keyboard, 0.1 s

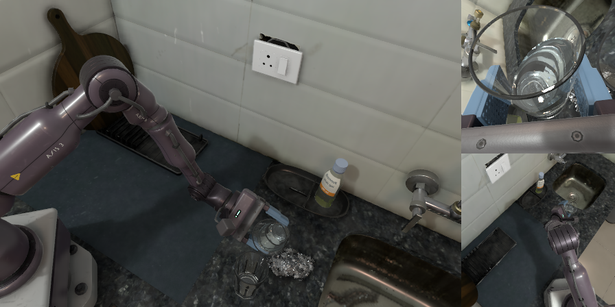R 126 599 310, 85 24 -47, -50 64 -58, 63. Camera 749, 4 75 66, 100 -6 0

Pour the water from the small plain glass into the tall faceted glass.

> a1 r3 s2 i2 l1 x3
